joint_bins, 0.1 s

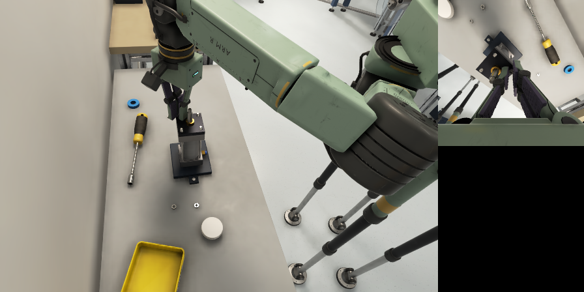R joints -68 112 78 104 66 96 -103, 677 92 167, 0 -1 -100, 89 -45 0, 7. Torso joints 602. Base. Camera 575 513 584, 1 -63 -78, -99 -11 8

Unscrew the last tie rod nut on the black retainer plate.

128 128 128 127 127 128 83 9 128 128 128 128
